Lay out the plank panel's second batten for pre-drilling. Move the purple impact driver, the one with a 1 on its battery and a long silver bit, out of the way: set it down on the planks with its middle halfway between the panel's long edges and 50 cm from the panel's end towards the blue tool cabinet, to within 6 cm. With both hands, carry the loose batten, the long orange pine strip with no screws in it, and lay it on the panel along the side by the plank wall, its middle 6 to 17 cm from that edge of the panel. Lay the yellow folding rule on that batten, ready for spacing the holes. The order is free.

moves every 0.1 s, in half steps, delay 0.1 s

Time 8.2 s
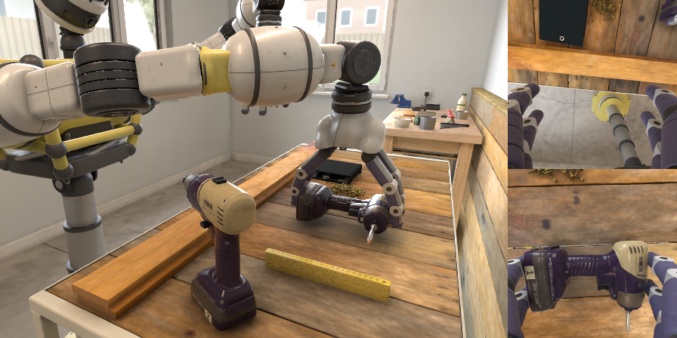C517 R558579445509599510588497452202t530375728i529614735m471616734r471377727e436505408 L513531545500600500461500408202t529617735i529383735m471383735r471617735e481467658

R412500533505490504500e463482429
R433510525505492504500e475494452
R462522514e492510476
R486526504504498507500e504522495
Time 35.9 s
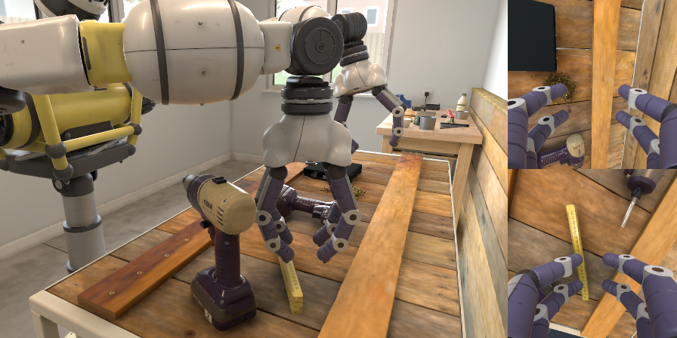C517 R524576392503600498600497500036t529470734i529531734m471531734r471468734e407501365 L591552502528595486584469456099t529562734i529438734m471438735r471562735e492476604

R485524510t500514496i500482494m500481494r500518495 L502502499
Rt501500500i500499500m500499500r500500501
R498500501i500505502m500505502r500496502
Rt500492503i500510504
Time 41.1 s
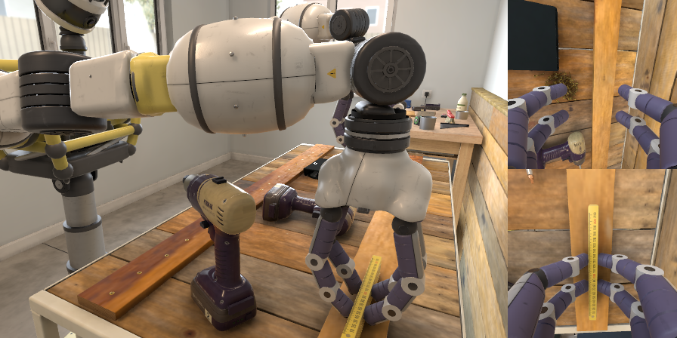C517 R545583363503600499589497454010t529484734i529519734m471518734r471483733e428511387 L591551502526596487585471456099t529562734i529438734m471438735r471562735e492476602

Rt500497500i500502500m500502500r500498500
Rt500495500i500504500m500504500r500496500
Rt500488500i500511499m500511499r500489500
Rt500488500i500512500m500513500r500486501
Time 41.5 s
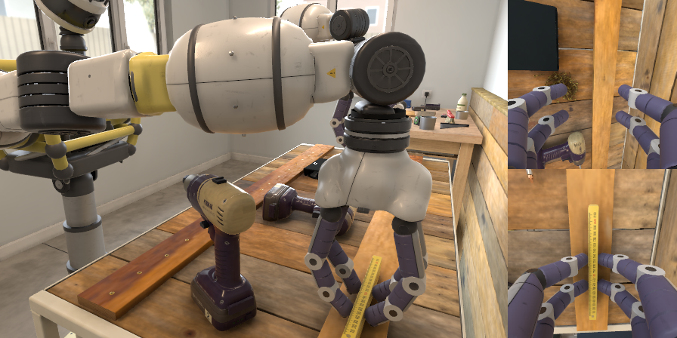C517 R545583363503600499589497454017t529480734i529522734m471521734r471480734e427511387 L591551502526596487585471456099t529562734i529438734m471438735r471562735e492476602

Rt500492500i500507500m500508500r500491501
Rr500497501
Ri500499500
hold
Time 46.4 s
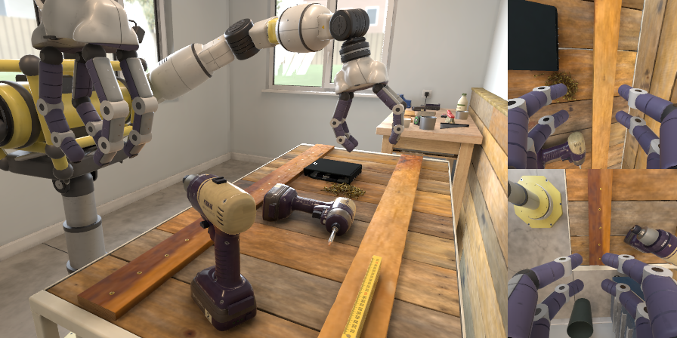C517 R440531388503600499589496454037t529469734i529531734m471531735r471469735e340488335 L591551502526596487585471456099t529562734i529438734m471438735r471562735e492476602

done
